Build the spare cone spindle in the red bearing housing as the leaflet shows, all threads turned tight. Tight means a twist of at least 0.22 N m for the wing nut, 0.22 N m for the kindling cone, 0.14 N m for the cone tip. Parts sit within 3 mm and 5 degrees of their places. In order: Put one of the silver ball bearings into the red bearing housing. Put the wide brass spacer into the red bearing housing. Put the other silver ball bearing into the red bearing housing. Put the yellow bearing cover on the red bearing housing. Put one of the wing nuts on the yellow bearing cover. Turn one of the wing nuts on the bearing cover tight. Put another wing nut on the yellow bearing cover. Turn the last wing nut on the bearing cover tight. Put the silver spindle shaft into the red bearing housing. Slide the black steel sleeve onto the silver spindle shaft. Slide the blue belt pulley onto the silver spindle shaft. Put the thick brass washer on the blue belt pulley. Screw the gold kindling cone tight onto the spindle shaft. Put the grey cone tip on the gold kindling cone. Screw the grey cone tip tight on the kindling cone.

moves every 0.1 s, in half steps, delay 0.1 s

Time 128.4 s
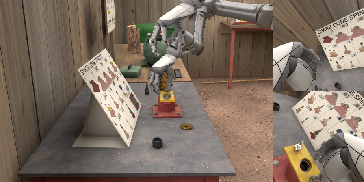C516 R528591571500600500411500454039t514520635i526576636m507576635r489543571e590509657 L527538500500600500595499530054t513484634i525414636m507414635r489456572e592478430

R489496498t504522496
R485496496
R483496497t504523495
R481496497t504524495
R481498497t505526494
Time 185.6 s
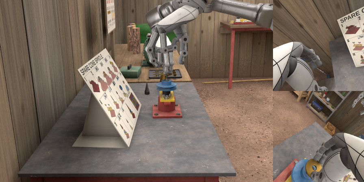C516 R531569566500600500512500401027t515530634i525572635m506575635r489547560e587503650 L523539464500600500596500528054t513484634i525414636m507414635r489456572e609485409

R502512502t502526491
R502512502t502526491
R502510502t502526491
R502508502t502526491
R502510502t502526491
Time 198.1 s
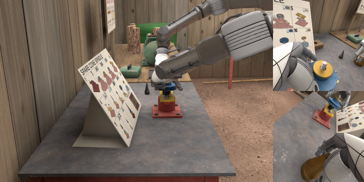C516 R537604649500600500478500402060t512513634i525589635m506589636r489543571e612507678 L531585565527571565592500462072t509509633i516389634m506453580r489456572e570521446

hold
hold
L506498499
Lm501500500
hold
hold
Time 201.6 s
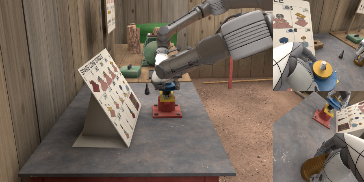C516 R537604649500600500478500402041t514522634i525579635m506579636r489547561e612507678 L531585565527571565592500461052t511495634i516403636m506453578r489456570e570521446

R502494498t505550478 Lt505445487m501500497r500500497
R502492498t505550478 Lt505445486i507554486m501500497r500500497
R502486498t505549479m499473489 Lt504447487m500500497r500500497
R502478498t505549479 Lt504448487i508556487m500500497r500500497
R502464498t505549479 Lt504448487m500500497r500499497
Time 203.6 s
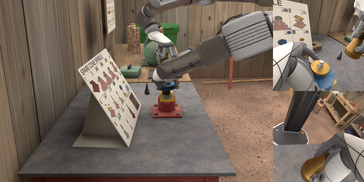C516 R534569604499600500573500431040t514522634i526578635m506578636r489547561e589495657 L532584566526570566592503460044t512490634i525408635m507451567r489453560e571522446

R494462404500440500500t503550478e442494404 Lt500446483
R494462404502440500500t503550478 Lt499446483i495553483
R495462406502440500500t503550478 Lt499446483
R497464407500442500500t503550478 Lt498446483
R498468413500446500500t503550478e467492400 Lt497446483
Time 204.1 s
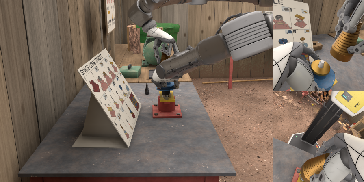C516 R532562580500600500598500478040t514522634i526578635m506578636r489547561e575494634 L532584566527570566592502461044t512490634i528408636m507451567r489453560e570521446

R498478427500454502500t503550478e473490409 Lt497446483
R498494450500468502500t503550478e482488430 Lt496446483
R499508472500482500500t503550478e490492451 Lt495446482
R500504490500492500500t503550478e495492472 Lt494447482i493552483
R502498498t503550478 Lt494446482
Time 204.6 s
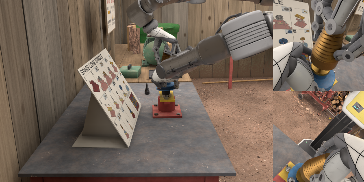C516 R532561566500600500600500508040t514522634i526578635m506578636r489547561e570492615 L532584565527570566592502461044t512490634i528408636m507451567r489453560e570521446

Rt503550478 Lt493447483i492552484
Rt503550478 Lt493447483i490550485
Rt503550478 Lt493447483
Rt503550478 Lt493447483
R502492502t503550478 Lt493447483
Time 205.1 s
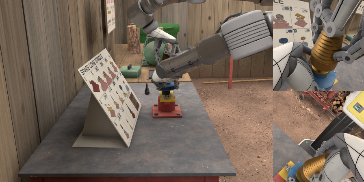C516 R532561566500600500600500509040t514522634i526578635m506578636r489547561e570491614 L532585565527571565592501461043t512489634i531408636m507451567r489453560e570521446

R503494504t503550478 Lt493447483i491551484
Rt503550478 Lt493447483
Rt503550478 Lt493447483
Rt503550478 Lt493447483
Rt503550478 Lt493447483
Rt503550478 Lt493447483
Rt503550478 Lt493447483
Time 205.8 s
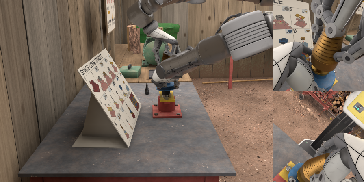C516 R532562566500600500600500509040t514522634i526578635m506578636r489547561e570491614 L532585565527570566592501461043t512489634i530408635m507451567r489453560e570521446

Rt502550478 Lt493447483
Rt502550478 Lt493447483
R500494500501500496500t502550478 Lt493447483
R498498498505500491500t502550478 Lt493447483
R500502498505500493500t502550478 Lt493447483i492552484
R502504498t502550478 Lt493447483
R502502502t502550478 Lt493447483
R502504502t502550478 Lt493447483
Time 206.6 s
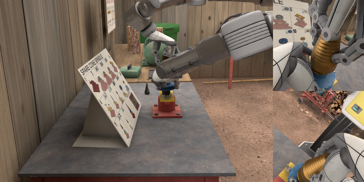C516 R531563566504600502599496509040t514522634i526578635m506578636r489547561e569494611 L532584565527570566592502461044t512489634i528407635m507451567r489453560e570521446

R502508500t502550478 Lt493448483i494553483
R500492500t502550478 L502500502500500500500t493448483
Rt502549478 Lt493448483
Rt502549478 L502500500t493448483
Rt502549478 Lt493448483i496554483
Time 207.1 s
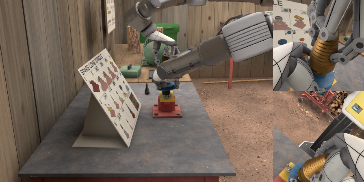C516 R531563566504600502600496509040t514522634i526578635m506578636r489547561e569494611 L532584566526570567592503460044t512489634i526407635m507451567r489453560e571522446

Rt502549478 Lt493448483
Rt502549478 Lt493448483
Rt502549479 Lt493448483
R504490501t502549479 Lt493448483
R504486501502500500500t502549479 Lt493448483
Rt502550478 Lt493448483
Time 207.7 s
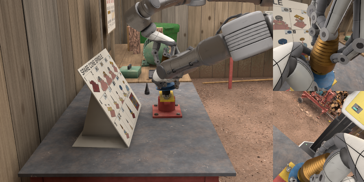C516 R531563566504600502600496509040t514522634i526578635m506578636r489547561e569494611 L532584566527570566592503460043t512489634i527406635m507451567r489453560e570521446

R500488500t502550478 Lt493448483
R500494500t502550478 Lt493448483
R502498500t502549479 Lt493448483
R504502499t502549479 Lt493448483
R504504499t502549478 Lt493448483
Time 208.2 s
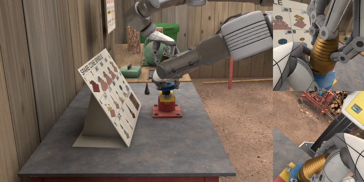C516 R531563566504600503599495509040t514522634i526578635m506578636r489547561e569494610 L532584566527570566592503460043t512489634i527406635m507451567r489453560e570521446

R502508500t502550478 Lt493449483
R502512502t502549479 Lt493449483
R502492502t501549479 L504498501500500500500t493449483
Rt501549479 Lt493450483
Rt501549479 Lt492450484
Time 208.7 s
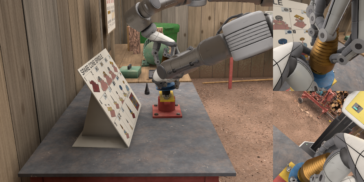C516 R531563566504600503600496509040t514522634i526578635m506578636r489547561e569494610 L533584565526570566592503460043t512487633i526405635m507451567r489453560e571521446

R504492501t501549479 Lt493450484
Rt501549479 Lt493450484
Rt501549479 Lt492450484
R502492502t501549479 Lt492450484
R502488502t501549479e498492488 Lt492450484
R502486502498500500500t501549479e498486488 Lt492450484
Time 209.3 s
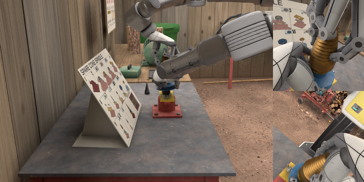C516 R531563566504600503599495509040t514522634i526578635m506578636r489547561e569494610 L533584565526570566592503460043t512488634i526405635m507451567r489453560e570521446

R506486501t501549479e498482490 Lt492450484
R509490503t501549479e499494492 Lt492450484e502510502
R507496503t501549479e498502490 Lt492450484e502510502
R504500501500500500500t501549479e496506488 Lt492450484
R502502500t501549479e498506488 Lt492450484
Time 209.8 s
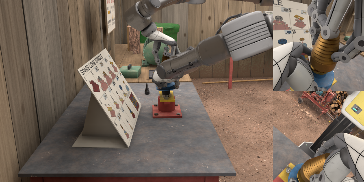C516 R532563566504600503599495509040t514522634i526578635m506578636r489547561e569491610 L533584565526570566592503460043t512488634i526405635m507451567r489453560e570521446

R502506500t501549479 Lt492450484
R504510501t501549479 Lt493450484
R502492502t501549479 L504498501500500500500t493450484
Rt501549479 Lt493450484
Rt501549479 Lt493450484
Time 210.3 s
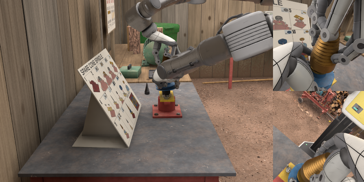C516 R532563566504600502599496509040t514522634i526578635m506578636r489547561e569492610 L533584565526570566592504460043t512487633i526405635m507451567r489453560e571522446

Rt501549479 Lt493450484
Rt501549479 Lt492450484
Rt501549479 Lt492450484
Rt501549479 Lt492450484
R504490501t501549479 Lt492450484
R504486501t501549479 Lt492450484
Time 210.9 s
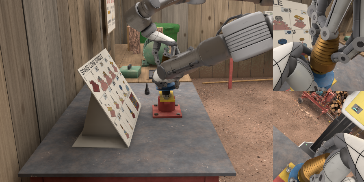C516 R531563566504600503599495509040t514522634i526578635m506578636r489547561e569492610 L533584565526570566592504460043t512487633i526405635m507451567r489453560e571521446

R504484499t501549479 Lt492450484
R501486496t501549479 Lt492450484
R501494496t500549479 Lt492450484
R502500500t500549479 Lt493450484
R504504501t500549479 Lt492450484
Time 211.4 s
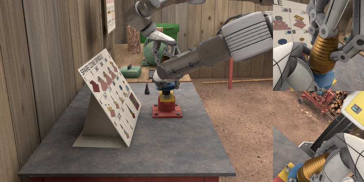C516 R531563566504600503599495509040t514522634i526578635m506578636r489547561e569491610 L533584565526570566592504460043t512487633i526405635m507451567r489453560e571521446

R504504501t500549479 Lt492450484
R504508501t500549479 Lt493450484
R502512502t500549479 Lt493450484
R502490502t500549479 L504498501500500500500t493451484
R502490502t500549479 Lt493451484
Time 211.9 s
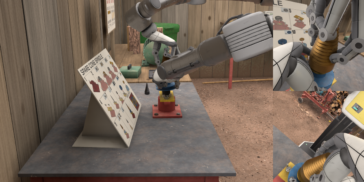C516 R532564566504600503599496509040t514522634i526578635m506578636r489547561e569492610 L533584565526570566592504460043t512487633i526405635m507451567r489453560e571522446

Rt500549479 Lt493451484
Rt500549479 Lt492450484
Rt500549479 Lt492451484
Rt500549479 Lt492451484
Rt500549479 Lt492451484
R502488502t500549479 Lt492451484
R502486502t500549479 Lt492451484
